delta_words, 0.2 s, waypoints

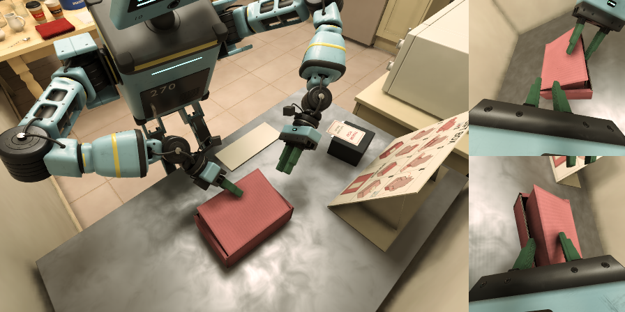R -21 652 411, 71 68 -18, 46 -64 -62, 47. L 119 589 441, -45 51 -73, -47 56 68, 22. Base. Camera 1555, -2 77 64, 100 3 0

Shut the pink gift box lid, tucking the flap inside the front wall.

R left 3 down 4 near 3 tipaway 7 ccw 1 tipleft 7 open 9 L right 0 tipaway 0 B500500500
